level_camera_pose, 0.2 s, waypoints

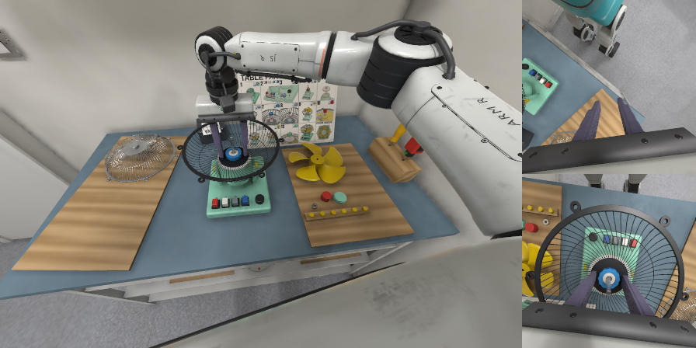R -84 358 392, 0 100 1, -99 0 -11, 60. L -369 221 59, 0 100 0, -57 0 -82, 40. Base. Head -15 50. Camera 534, 0 76 65, 100 0 0
R479589348500600501401500489060 L408555265500600500443500418040 B500500500 E500500

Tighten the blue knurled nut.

R479589348500600500400500504036 B499500500
